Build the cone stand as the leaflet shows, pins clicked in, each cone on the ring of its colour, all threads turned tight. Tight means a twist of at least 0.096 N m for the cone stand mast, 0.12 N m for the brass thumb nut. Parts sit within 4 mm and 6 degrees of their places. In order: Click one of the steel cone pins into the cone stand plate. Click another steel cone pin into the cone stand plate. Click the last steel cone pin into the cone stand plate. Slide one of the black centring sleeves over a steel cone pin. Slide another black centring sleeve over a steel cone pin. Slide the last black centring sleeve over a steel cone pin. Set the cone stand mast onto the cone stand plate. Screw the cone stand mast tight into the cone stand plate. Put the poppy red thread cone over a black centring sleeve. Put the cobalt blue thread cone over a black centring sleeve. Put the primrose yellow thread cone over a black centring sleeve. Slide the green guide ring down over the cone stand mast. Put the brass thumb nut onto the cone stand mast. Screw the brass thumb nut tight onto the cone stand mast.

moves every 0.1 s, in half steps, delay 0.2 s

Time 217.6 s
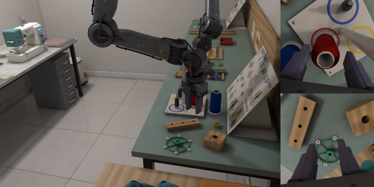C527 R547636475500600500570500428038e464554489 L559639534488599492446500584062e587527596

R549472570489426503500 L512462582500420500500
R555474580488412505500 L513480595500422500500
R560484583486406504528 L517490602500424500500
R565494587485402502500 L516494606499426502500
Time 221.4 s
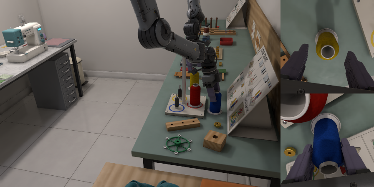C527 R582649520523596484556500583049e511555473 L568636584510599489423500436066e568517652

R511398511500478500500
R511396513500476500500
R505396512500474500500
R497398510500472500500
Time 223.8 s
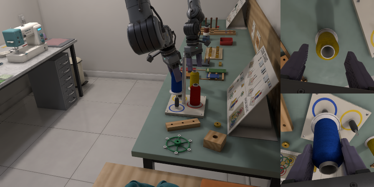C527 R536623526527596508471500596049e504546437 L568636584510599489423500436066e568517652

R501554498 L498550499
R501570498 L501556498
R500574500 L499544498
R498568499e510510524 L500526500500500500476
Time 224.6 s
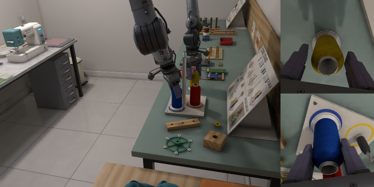C527 R536645526527596508471500596049e507548444 L568650584509599489423500436066e567525646

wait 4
L500502500500500500504
hold
hold
R501504498500500500513
hold
hold
hold
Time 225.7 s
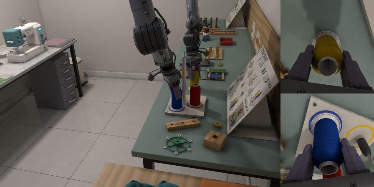C527 R536646526527596508471500596049e507549444 L568650584509599488423500436049e567525646

hold
hold
R498492499500504500500 L500492500
R498478499499510502500 L498476499
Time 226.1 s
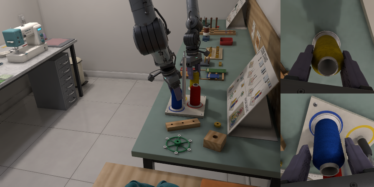C527 R536647526527596508471500596062e507549444 L568650584509599489423500436049e567525646

R499456496499520504500 L496450493500498500500
R499432487499534504500 L487422480500496500500
R496422470500550506482 L477410464500494500500
R494426446502566509500 L463414452500492500500
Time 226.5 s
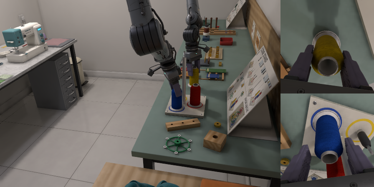C527 R536639525526597505482500598062e505549443 L567642583510599489424500435049e567522648

R492450423502576509500 L453428437500490500500
R493482407504578509500 L446444425500490500500
R493510398504574509500 L440464417500490500500e508550440
R491528398504568509500 L436486416500492500500e500564427
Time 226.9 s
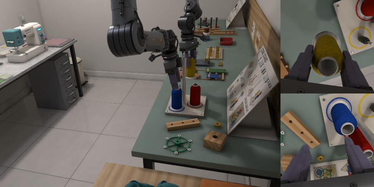C527 R535626513519598495532499595054e489548437 L558624571511599489428500431049e568520650

R494542403504568507500e401494535 L444500424500494500500
R492550409505570504500e415496553 L456506442500494500500
R497556414508572502500e428502571 L473506463500496500500
R494564419510572503500 L485506481
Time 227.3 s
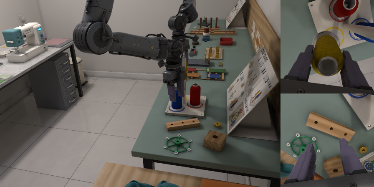C527 R533633491508599491576499564044e464546442 L545622554511599490432500427049e567533636

R495568420508570502500 L494502492
R495570422508568502500 L499500498
R497564431508560502500
R497552443506550502500
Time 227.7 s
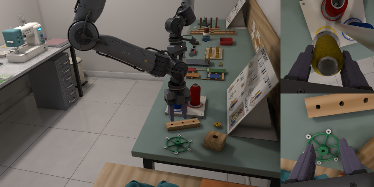C527 R531647473502600495599499515044e452548460 L542623550511599490433500426049e565538630

R499538458504538499500
R497524474502524501500
R499512487500512500500
R502504494e502500492
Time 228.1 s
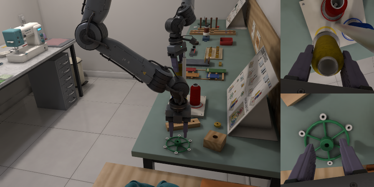C527 R530658462500600500598500480044e456551473 L542623550511599490433500426049e565538630

hold
R501500498
hold
R500500500
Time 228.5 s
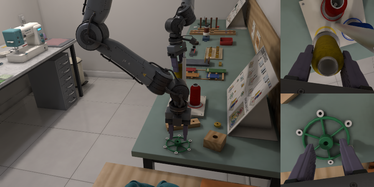C527 R530659460500600500597500477044e457552472 L542623550511599490433500426049e565538630

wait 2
L500514500
R500502500 L500532500
R498514499 L500554500500498500500
R498526501 L500570500
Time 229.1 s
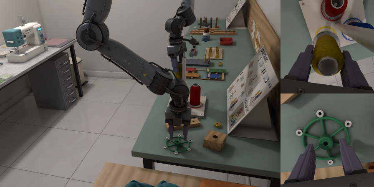C527 R530659460500600500597500477044e457552472 L542624550511599490433500426049e565537630

R498526501500502500500 L500574500
R500522500500502500476 L502568501
R500514500 L500550500
R499508502 L500528500
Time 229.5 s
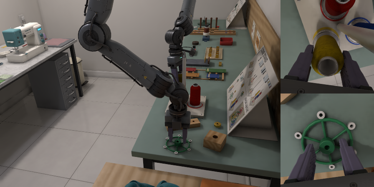C527 R530663461500600500597500477044e459553472 L542638550511599490434500425049e568538624

L498514499
R500500500 L499506502
hold
hold
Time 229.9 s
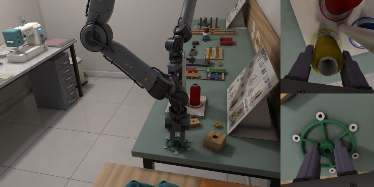C527 R530665461500600500597500477027e461553472 L542646550511599490433500425049e567540621

hold
hold
L500502500500500500513
hold
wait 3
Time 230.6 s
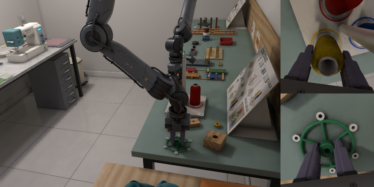C527 R530665461500600500597500477027e461553472 L542646550511599490434500425052e567540621

hold
R500490500 L499494504500500500532
R500474500 L499482510
R502450509 L494468528501500502500
R506424524 L487456553505500505500
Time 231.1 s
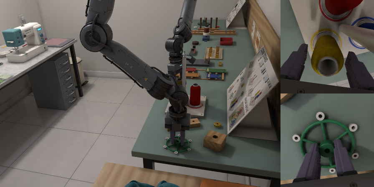C527 R530664460500600500597500477027e460553472 L542646550511599490434500425076e568540621

R508408540e460484516 L483458576507500506500
R509406550e463484513 L479474590507500506500
R511408557500502500500e471486508 L477486597506500508500
R513412564 L476494601506500508500
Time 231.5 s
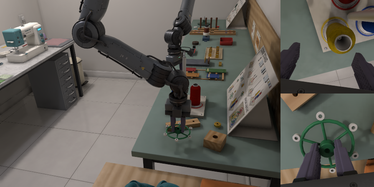C527 R531649465500600500597500476027e452550475 L540638561508599493433500425094e568534632

R517414567 L480498594506500508500
R514416568 L482502578507500506500
R515414566 L488502559505500504500
R515414566499502502500 L490502537
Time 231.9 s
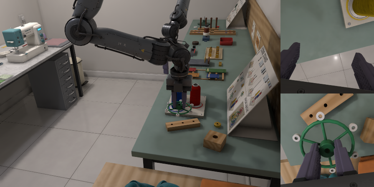C527 R534629479501600500597499476027e447547475 L535636582502600497434500425094e567525646

R514416568 L497500520
R515416566e536514481 L500500508
R514416568502500501500e542518497 L499500504
R515418571502502501500e551522504
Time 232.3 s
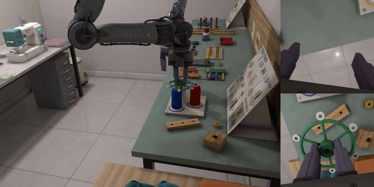C527 R537610493500600499597500475027e451548464 L533636591501600500433500425094e566521651

R518426576e562526515
R520438585e570526530
R522456593e572524541
R522480600500502500500e572520547
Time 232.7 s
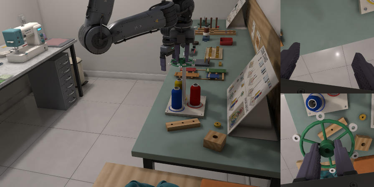C527 R540592509500600500597500474027e463553465 L533636592501600500434500425094e565521651

R518500590
R514512568
R508514544 L501500498499500502500
R504510522
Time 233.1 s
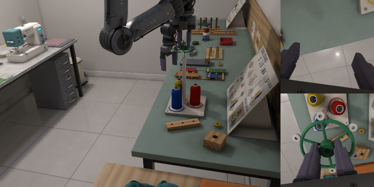C527 R545587530500600499596500473027e479557474 L533636592501600500434500425094e565521651

R502506509 L500500500
hold
R499500502
hold
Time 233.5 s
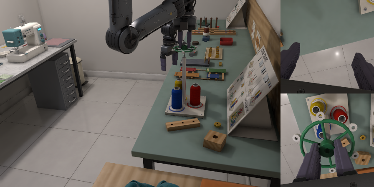C527 R546589536500600500596500473027e482558476 L533636592500600500434500425094e566521651

hold
R501510498
R501522498
R498532499
R498536499
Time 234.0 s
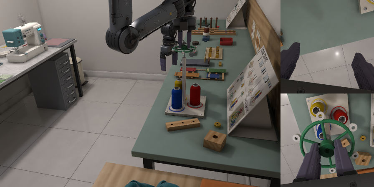C527 R546590536500600500596500473027e482558476 L533636592500600500434500425094e565521651

R500532500
R500524500
R500514500
R500506500
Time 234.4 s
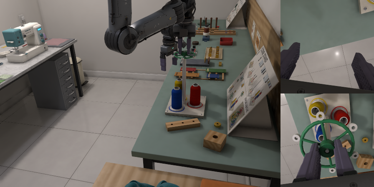C527 R546597536500600500596500473027e481558474 L533636592500600500434500425094e565521651

hold
hold
R500502500500500500517
hold
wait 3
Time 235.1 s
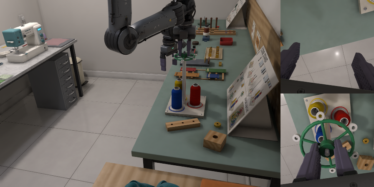C527 R546599536500600500596500473027e481557474 L533636592500600500434500425094e565521651

hold
R499492496500498500500
R499478489500494500500
R494466469498484501500
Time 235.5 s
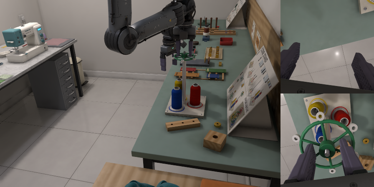C527 R546599536500600500596500473044e481558474 L533636592500600500434500425094e565521651

R491456443496472501500
R489472420494464500500
R487508407492460500500
R487540405492460500500e448484454
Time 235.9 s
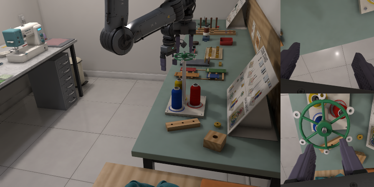C527 R545591527500600498599500489044e478557473 L533636592500600500434500425094e565521651

R492558409492462500500e452482455
R497570416492460498500e465482453
R503576424490454497500
R512582435490448497500
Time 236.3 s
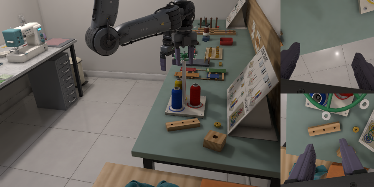C527 R542601506502600492598500519044e467554463 L533636592500600500434500425094e565521651

R529588448491446493500
R539592463491446493500
R549592474491446493500
R558590485493450494500
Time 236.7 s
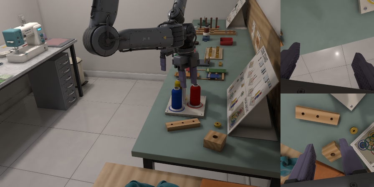C527 R546620493509599487583499556044e468551450 L533636592500600500434500425094e565521651

R565586489495458495500
R568582494497464495500
R571580497500466494500e584498511
R569574499500470494500e579498522
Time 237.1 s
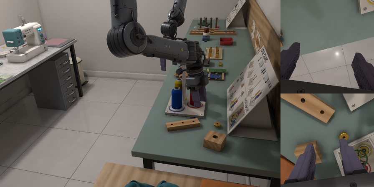C527 R559640490518597486558500581044e489549439 L533636592500600500434500425094e566521651

R565564499497474495500e568502532
R549550501499480498500
R531532500501486498500
R515518498
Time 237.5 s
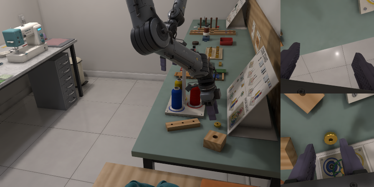C527 R574655489525596490539500592044e507549444 L533636592500600500433500425094e566521651

R506508500500498500500
hold
hold
hold
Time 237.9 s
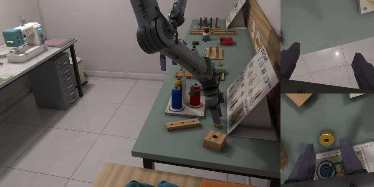C527 R578659489526596491534500594044e511549447 L533636592500600500434500425094e566521651

hold
hold
R501516498
R501530498499498498500
R498530501
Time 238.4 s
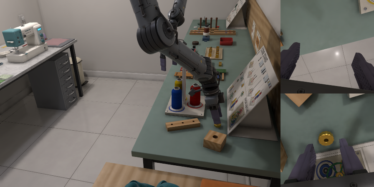C527 R577659489526596491534500594044e511549447 L533636592500600500434500425094e566521651

R498524501500500500500
R500516500
R500506500
R500502500
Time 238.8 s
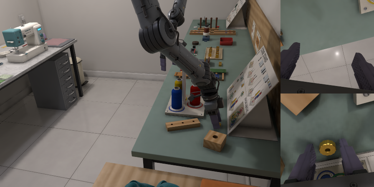C527 R577666489526596491534500594044e513550452 L533636592500600500434500425094e565521651

R500500500500500500460
R500500500500500500460
R500500500500500500460
hold
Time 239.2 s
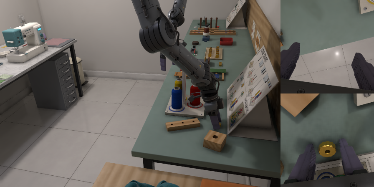C527 R577666489526596491534500594044e513550452 L533636592500600500434500425094e566521651

R500500500
R500500500500500500463
hold
hold
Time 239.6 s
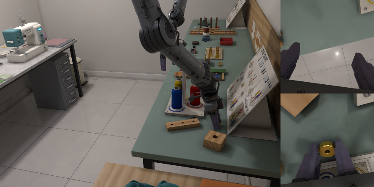C527 R577666489526596491534500594029e513550452 L533636592500600500434500425094e565521651

R500498500
R499484502
R497466503
R491440510500496500500e485488458
R486418519500492500500e481484451
R485406523500486500500e479484450
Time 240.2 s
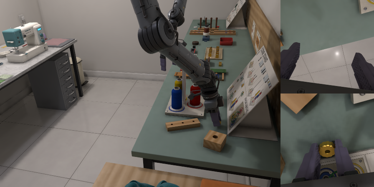C527 R577662489526596491534500594029e511550450 L533636592500600500434500425094e565521651

R482404526500480500500e479484457
R484402527500478500500e481488465
R484400529500482500500e479494480
R484400529500484500500
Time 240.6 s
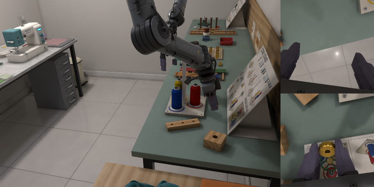C527 R573642494527596494524500597029e507546439 L533636592500600500434500425094e565521651

R481402530499484502500
R483402531499482502500
R483402533500482500500
R479406540500480500500
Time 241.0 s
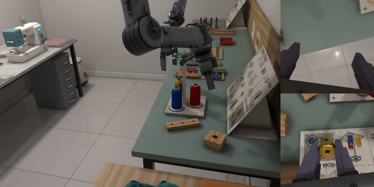C527 R570620500528596497511500599029e500547437 L533636592500600500434500425094e565521651

R471414546498478499500e397546675
R458428555498480501500e405520654
R449442563498484501500e437502605
R450458575498484499500
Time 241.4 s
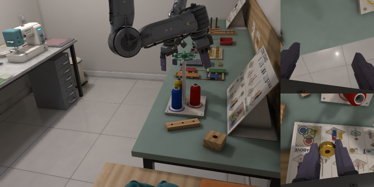C527 R565599509529596502495499600029e482557464 L533636592500600500434500425094e566521651

R446478582500484500500
R447490579502486501500
R454498566501486502500e512502487
R471502546499490502500e512502487
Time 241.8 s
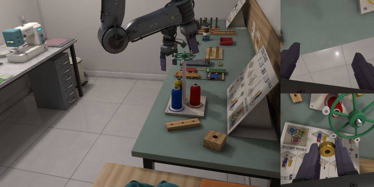C527 R553590525528596504482501598029e474557478 L533636592500600500434500425094e565521651

R482502526e507502496
R492500514502498501500e502500501
R496500505e501500502
R499500502
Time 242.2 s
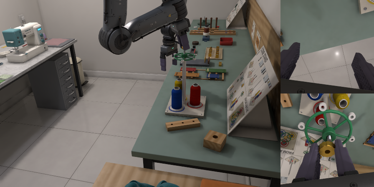C527 R546590535527596506476501597029e476557476 L533636592500600500434500425094e565521651

hold
hold
hold
R500508500
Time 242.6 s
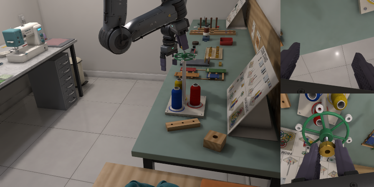C527 R546590536527596507475500597029e476557476 L533636592500600500434500425094e565521651

R500516500
R501520498
R501518498500502500500
R498510499500512500500
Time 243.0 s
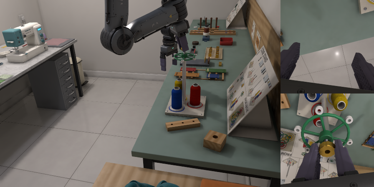C527 R546592536527596507475500597029e478557474 L533636592500600500434500425094e565521651

R498504499500528500500
R498502499500554500500
R498502499500576500500e519502514
R498502501499586502500
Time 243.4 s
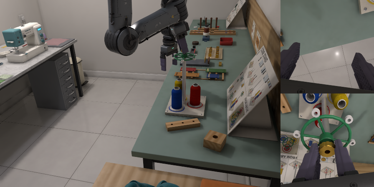C527 R546594536528596503491500600029e482557470 L533636592500600500434500425094e565521651

R498502501500582500500
R498502499500562500500
R498504501500540500512
R498502501500522500500
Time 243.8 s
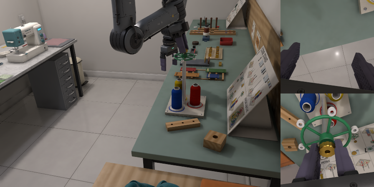C527 R546594536525596486549500587029e486558474 L533636592500600500434500425094e565521651

hold
hold
hold
R502500501
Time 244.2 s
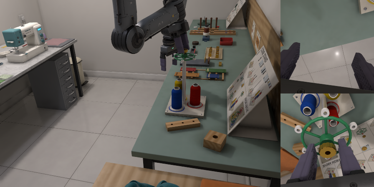C527 R546594536523596483561500580041e487558475 L533636592500600500434500425094e565521651

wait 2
R500500500500498500500
R500500500501488504500
R501500498499472510500
R500502500497448518500e465498536
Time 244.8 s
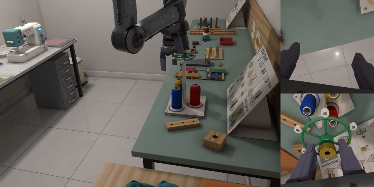C527 R546594536523596483559500581041e487558475 L533636592500600500434500425094e565521651

R500502500495428524500
R499502502499414525500
R500500500501406525500e456486577
R500500500504408522500
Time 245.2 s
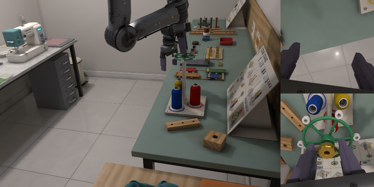C527 R546594536514599490518508598041e480557483 L533636592500600500434500425094e566521651

R500502500505416518500e478486556
R501502498505438512500e492494523
R501500498502460507460e498500501
R500498500499480502500
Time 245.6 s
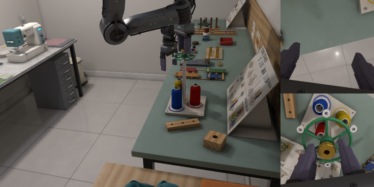C527 R546595536502600499454502589041e473554498 L533636592500600500434500425094e565521651

hold
hold
hold
hold
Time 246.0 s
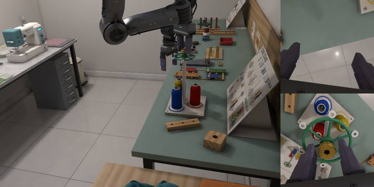C527 R546595536500600499443500582034e472554498 L533636592500600500434500425094e566521651

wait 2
R500500500500502500500
R500500500500512500500
R500500500500526500500
R500500500500546500500
